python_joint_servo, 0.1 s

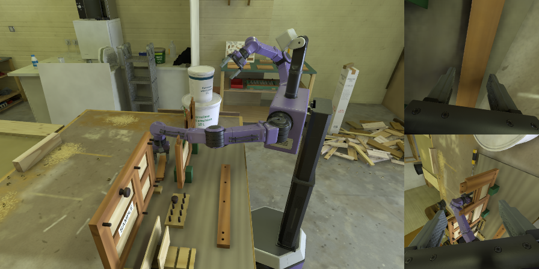R joints 151 58 75 116 101 74 89, 437 -105 459, 52 52 -67, -49 -46 -74, 94. L joints 89 37 78 50 69 95 99, 647 357 45, 0 0 -100, 90 43 0, 58. Torso joints 785. Base. Camera 8 1265 866, 34 -79 -51, -92 -40 0
right.servo_j([2.640, 1.013, 1.301, 2.032, 1.762, 1.296, 1.546])
right.gripper.move(0.094)
left.servo_j([1.552, 0.648, 1.359, 0.873, 1.200, 1.665, 1.731])
left.gripper.move(0.058)
torso.move(0.785)
base.move(0.000, 0.000, 0.000)

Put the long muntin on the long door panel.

left.servo_j([1.544, 0.644, 1.360, 0.865, 1.203, 1.658, 1.729])
